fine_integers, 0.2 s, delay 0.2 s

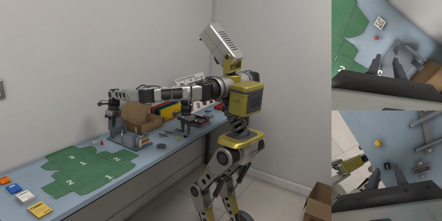R 266 131 38, 0 0 -100, 100 1 0, 39. L 490 532 105, 13 8 -99, 52 -86 0, 35. Base. Camera -900 1265 727, 73 -61 -32, -64 -77 0
26602,13076,3804,-22130,-22254,51,3883,48969,53218,10542,-29767,-8299,-2269,3471,0,0,0

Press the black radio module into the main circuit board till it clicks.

26615,13022,3858,-22123,-22244,42,3883,50142,59803,6337,-28593,-10752,-2839,3471,6,1,1
